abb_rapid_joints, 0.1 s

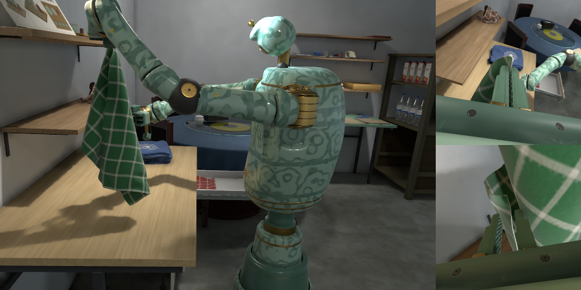R joints 86 35 -95 91 106 8 -27, 624 -14 1153, 60 80 -7, -80 60 1, 20. L joints 95 14 -28 55 131 -101 -6, 599 57 1422, 16 -94 -31, -99 -17 0, 2. Torso joints 389. Base. Camera 309 1143 1397, -5 -96 -26, -100 3 5
T_ROB_R: MoveAbsJ [85.6,35.4,-95.1,90.5,106.4,8.1,-27.3], vmax, fine, tool0;
T_ROB_R: g_MoveTo 20.1;
T_ROB_L: MoveAbsJ [94.7,14.4,-28.4,54.7,131.3,-101.4,-6.2], vmax, fine, tool0;
T_ROB_L: g_MoveTo 1.9;
Set_torso [389.1];
Set_base [0.0,0.0,0.0];

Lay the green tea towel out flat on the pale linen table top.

T_ROB_R: MoveAbsJ [92.4,34.2,-107.2,92.0,113.2,19.4,-33.6], vmax, fine, tool0;
T_ROB_L: MoveAbsJ [94.8,14.4,-28.4,54.7,131.3,-101.3,-6.1], vmax, fine, tool0;
T_ROB_L: g_MoveTo 0.1;
Set_base [-0.2,0.0,0.0];
